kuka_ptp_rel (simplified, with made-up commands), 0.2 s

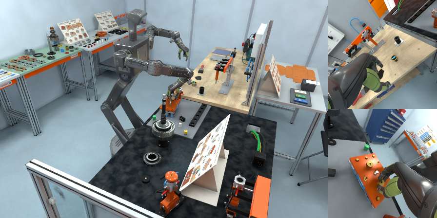R joints 94 18 -111 79 112 -106 -156, 431 -143 953, 0 -2 -100, -81 -58 1, 17, tips 15 31 124, 24 62 125, 6 63 125, -9 40 62, -21 40 56. L joints 82 113 -75 134 89 -57 14, 316 398 1066, 0 0 -100, -99 17 0, 34, tips 15 -13 124, 15 -80 125, 6 -43 74, -10 -40 66, -21 -39 60. Torso joints 466. Base. Camera 940 -1587 1834, -31 78 -54, 92 39 3

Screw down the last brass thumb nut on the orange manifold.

R: PTP_REL {A1 -1.39, A2 3.58, A3 1.52, A4 -3.40, A5 7.66, A6 4.17, A7 14.45}
R: GRIP(1.7)
R: SET_middle({middle_x 0.2, middle_y -1.1, middle_z -0.5})
R: SET_ring({ring_x -1.0, ring_y -0.1, ring_z -1.1})
R: SET_little({little_x -0.5, little_y -1.0, little_z -0.5})
L: PTP_REL {A1 -0.12, A2 0.07, A3 -0.34, A4 0.08, A5 -0.30, A6 0.38, A7 0.04}
L: GRIP(33.8)
SET_torso({t1 1.9})
